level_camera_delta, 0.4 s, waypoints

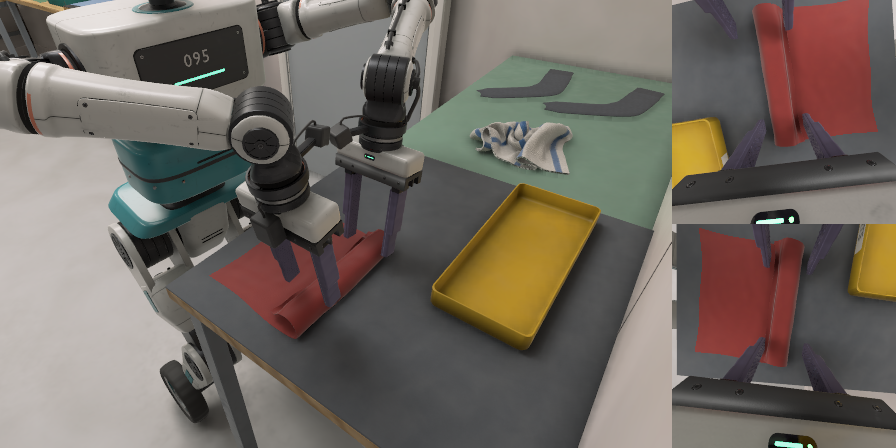R -49 447 433, 12 99 11, 76 -2 -64, 68. L 41 472 557, -9 99 -13, -76 1 65, 67. Base. Camera 514, -2 62 78, 100 3 0

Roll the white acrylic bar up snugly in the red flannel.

R511500490501500502500 L501510499501499501454
